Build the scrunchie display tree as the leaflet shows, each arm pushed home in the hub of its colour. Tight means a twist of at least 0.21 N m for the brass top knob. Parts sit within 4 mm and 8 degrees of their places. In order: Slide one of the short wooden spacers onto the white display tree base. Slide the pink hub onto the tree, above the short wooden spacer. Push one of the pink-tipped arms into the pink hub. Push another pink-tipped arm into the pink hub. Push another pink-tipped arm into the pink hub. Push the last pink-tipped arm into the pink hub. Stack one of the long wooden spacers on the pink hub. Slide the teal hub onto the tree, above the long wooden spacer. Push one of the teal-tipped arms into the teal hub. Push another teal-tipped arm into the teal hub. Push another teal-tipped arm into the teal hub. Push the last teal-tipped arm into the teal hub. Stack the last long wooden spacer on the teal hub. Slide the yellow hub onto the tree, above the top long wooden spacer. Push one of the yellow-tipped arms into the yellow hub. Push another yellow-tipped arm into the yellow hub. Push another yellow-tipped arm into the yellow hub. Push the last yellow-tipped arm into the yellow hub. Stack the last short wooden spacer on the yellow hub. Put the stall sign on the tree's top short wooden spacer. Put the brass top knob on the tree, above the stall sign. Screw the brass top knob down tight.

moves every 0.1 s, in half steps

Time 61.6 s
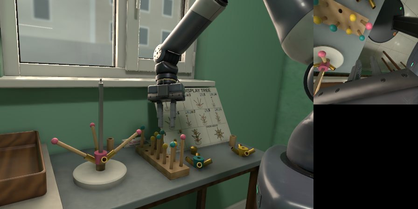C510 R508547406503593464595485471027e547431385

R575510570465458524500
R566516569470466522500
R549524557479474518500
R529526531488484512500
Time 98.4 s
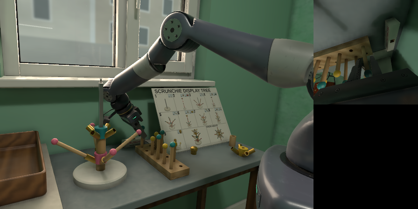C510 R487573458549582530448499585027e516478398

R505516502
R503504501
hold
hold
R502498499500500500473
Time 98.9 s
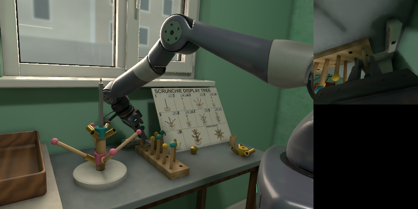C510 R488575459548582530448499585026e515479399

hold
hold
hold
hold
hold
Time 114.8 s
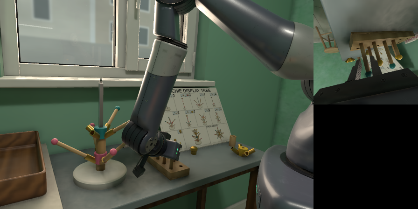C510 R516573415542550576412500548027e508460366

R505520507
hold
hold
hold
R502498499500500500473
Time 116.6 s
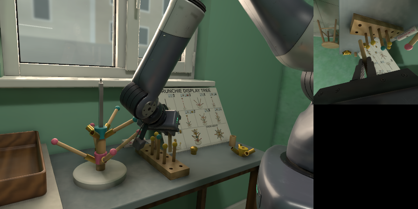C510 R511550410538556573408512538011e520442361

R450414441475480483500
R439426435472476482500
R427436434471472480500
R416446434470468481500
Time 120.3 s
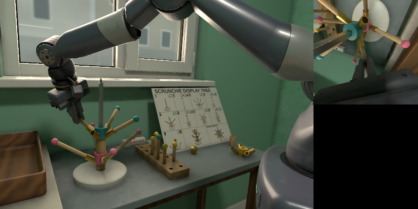C510 R437548415509590542449540424011e507463369

R502498499500502500516
hold
hold
hold
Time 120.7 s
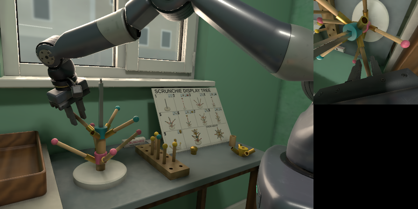C510 R437548415510590542449540424027e507463369

R503496501
R501482497
R500462496498498501500
R502436495496494502500
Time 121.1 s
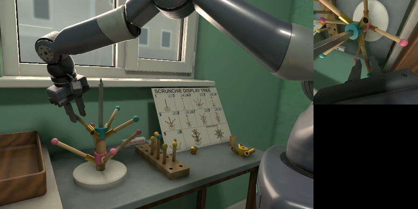C510 R437544414509591541449540424027e508461368

R509418500492488501500
R528412523486480504500
R545420548481474506500
R566442565477468508500
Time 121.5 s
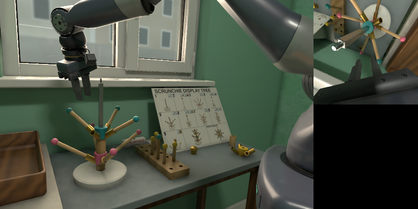C510 R442527419502594533460531414027e518448371

R578466568475462509500
R588488561475458513500
R593504553476456515500
R597518542479456518500
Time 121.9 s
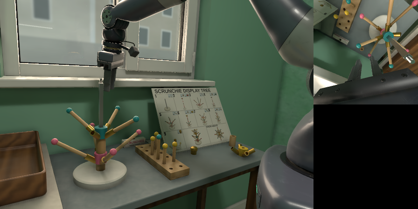C510 R460523432485598514486512402027e534436380

R595530532480456520500
R592538520483458521500
R586544512486460522500
R585552504488460523500
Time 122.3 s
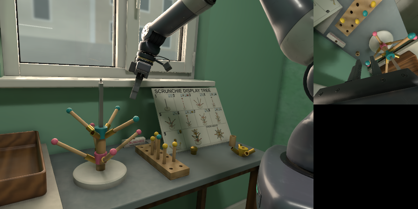C510 R480531438469595494516499401027e547432388

R584558498489462525500
R585566489491464524500
R580572484493468525500
R567572479494474522500
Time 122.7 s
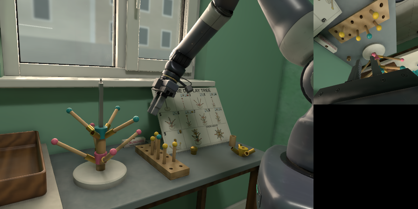C510 R497545436456587478541498409027e555435398

R556568478495478518500
R534552483499486512500
R515534489501492506500
R506516493
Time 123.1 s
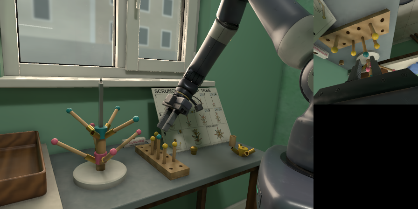C510 R505557433450582471551501414027e556441405

hold
hold
R500498500
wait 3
R499498498
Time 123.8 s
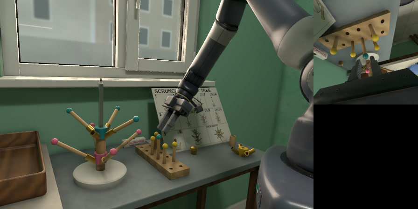C510 R506558433451582471552501414027e556441406

hold
hold
hold
R497518497
R493538494
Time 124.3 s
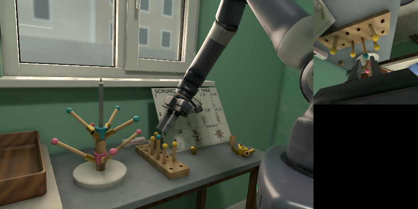C510 R505559433451582471552501414027e556442406

R490558491
R487566490
R490558491
R493540494
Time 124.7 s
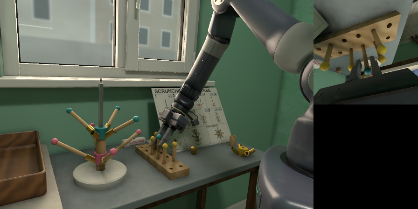C510 R502572431451582471552501414027e551450411

R497518497500500500500
R499504498
R502498499
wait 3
R502498499500500500473
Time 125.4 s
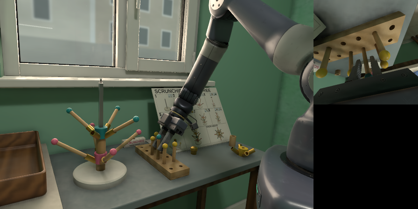C510 R502575431451582471552500414027e550452413

hold
hold
hold
hold
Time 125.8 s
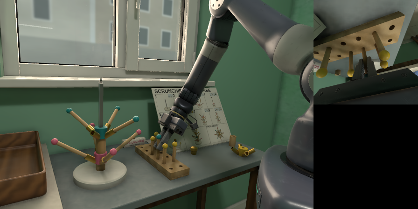C510 R502575431451582471552500414011e550452412

hold
R500492500
R500480500
R501464497
R501450497504498500500
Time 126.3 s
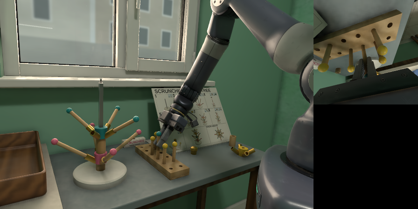C510 R502572431451582471552500414011e551449411

R498430496510496498500
R494410492515494494500
R484400483520492491500
R473396473526488490500
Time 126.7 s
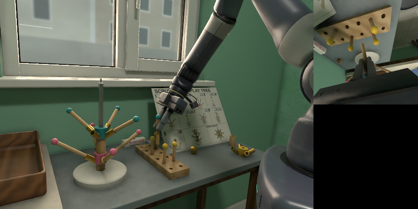C510 R500553429455587478555507417011e554435398

R462402458530486489500
R451416448531486486500
R439434437532484484500
R432452431534484483500
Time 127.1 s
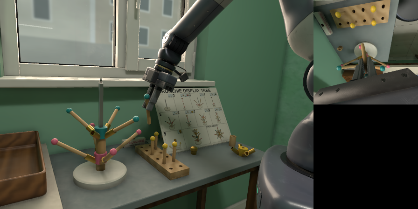C510 R490535418466594495566520427011e554423377

R426466426534484483500
R425480424533482481500
R422494423532482479500
R423506425530484480500
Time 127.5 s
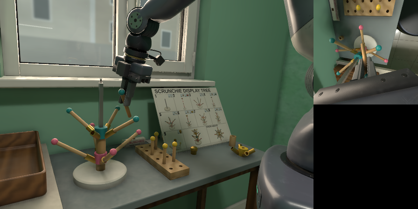C510 R473530401479597515578526442011e547423364

R421514426527486482500
R419522426524486481500
R426532437521488482500
R435540448516490486500
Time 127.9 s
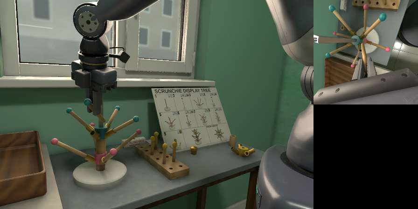C510 R456535385491594532586523455011e530432355

R453538468511494491500
R477532493507496495500
R493520505504498498500
R501508506
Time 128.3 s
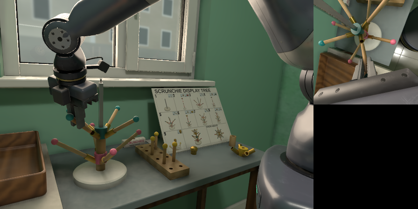C510 R449542382495593537589521460011e521439353

hold
hold
hold
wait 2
R505498502
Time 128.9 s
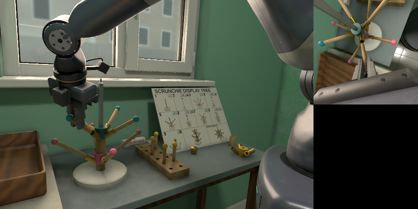C510 R449542382495593538589522460011e521439353

hold
hold
R503498501
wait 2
R503502507
R506506513
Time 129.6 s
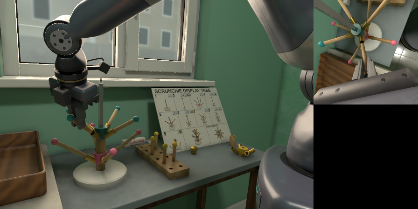C510 R449542383495593538589522460011e521439353

R507510516
R507510516
R508512518
R509512520
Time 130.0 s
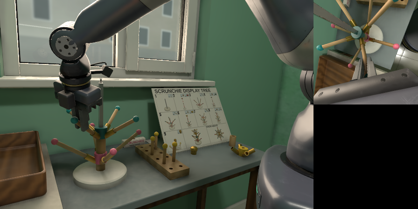C510 R450545386494593538589522460011e521440355

R507514521
R506512519
R506506513
hold
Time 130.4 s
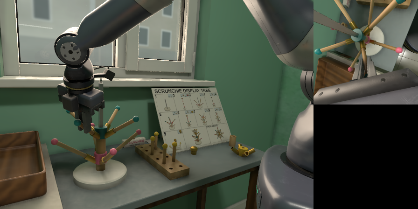C510 R451547389494593537589522460011e520440356

R503502503502500499500
R502500499
R502498499
hold
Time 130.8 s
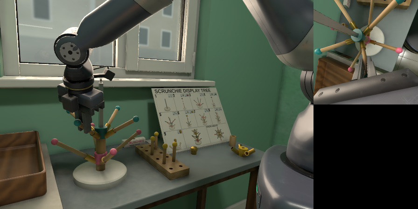C510 R451547389494592538589522460011e520441356

hold
R503498501500500500535
hold
hold
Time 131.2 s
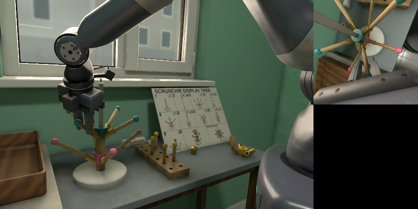C510 R451547389495592538589522460029e520441356

hold
hold
hold
R506490504
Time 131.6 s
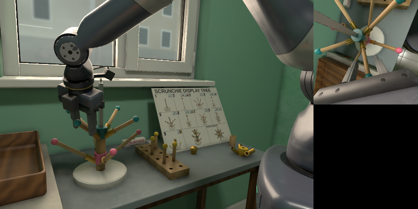C510 R451547389495592538589522460046e520441356

R513474510
R528456518
R550438528500502500500
R574438535499502498500
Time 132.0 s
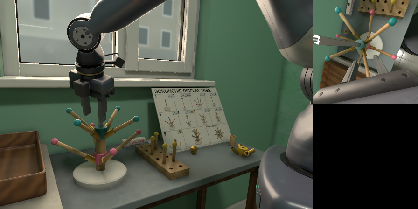C510 R459536394495592538589522460046e527434357

R597454540500504496500
R612472545500504496500
R620484548500504496500
R618494548499506494500
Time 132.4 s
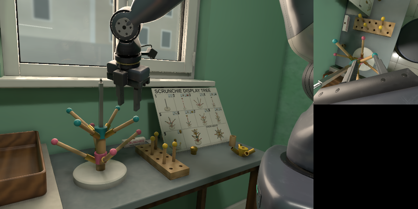C510 R482531403499593538588519457046e543424360

R617504551501506493500
R618510553501506493500
R614514555501506493500
R611516558501506493500
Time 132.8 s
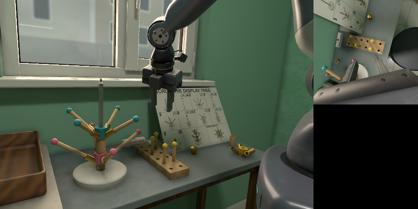C510 R504533414504592538587515454046e554419363

R610520561501506493500
R609522563501506493500
R607526564501508493500
R603526566503508492500
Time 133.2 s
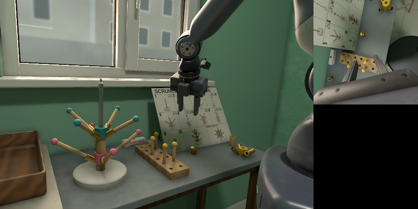C510 R530539429511592538585511449046e560419369

R601528569503506492500
R600532572501506493500
R597534575501506493500
R594534579503506492500
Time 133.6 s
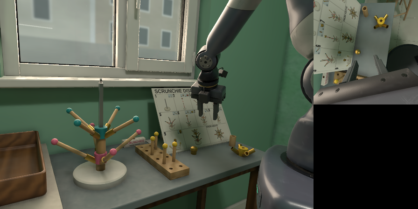C510 R552546445518591538583507445046e564422381

R592536580503506492500
R588538581504506494500
R586540585504506494500
R583542588503506492500
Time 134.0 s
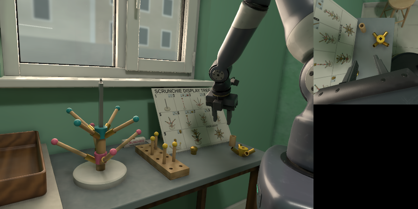C510 R571555462524589539581504442046e569429396

R579544590503506492500
R575546591502504495500
R571548591503504497500
R566550589503504497500
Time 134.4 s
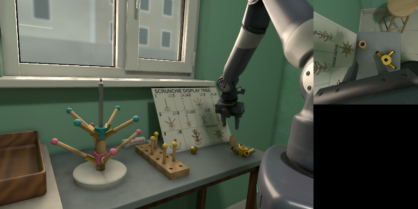C510 R587565482528588539579502439046e576441412

R555550579502504495500
R538544562
R522536540
R510522522
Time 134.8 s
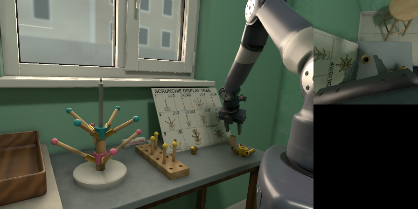C510 R595574493530587539578500438046e580453422

R503510507502500499500
hold
R497498499
hold
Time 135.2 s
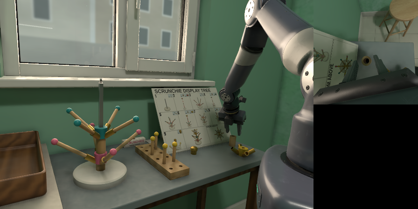C510 R595575494531587539578500438046e580455423

R501510502
R503530503
R504542505
R504540505
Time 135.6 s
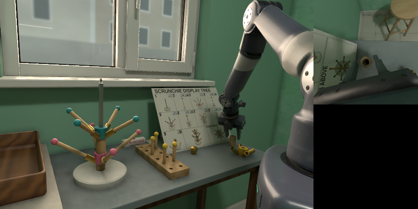C510 R595580495531587539578500438046e581459425

R503528503
R501512502
R500502500
hold
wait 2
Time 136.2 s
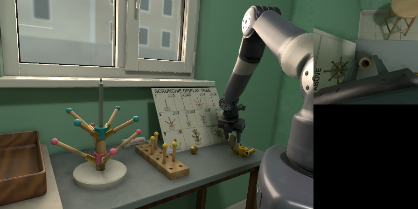C510 R596584495531587539578500438046e581462427

hold
R498498496
hold
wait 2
R499498498502500499460
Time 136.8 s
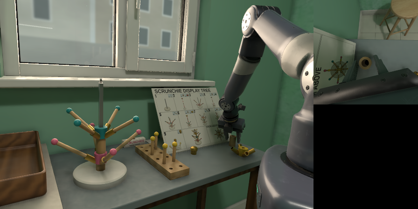C510 R596584495531587539578500438046e581462427

R499498498502500499460
R499500498500500500460
R500500500500500500467
hold
